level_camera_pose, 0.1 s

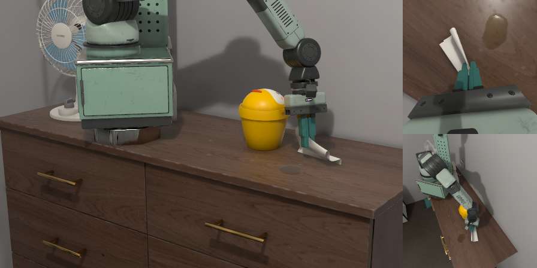R 263 465 1602, 7 98 -18, -97 3 -23, 6. Camera 511, 0 27 96, 100 1 0
R566616651507598482403503477006

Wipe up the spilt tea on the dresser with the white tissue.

R561617646503599486400502493002
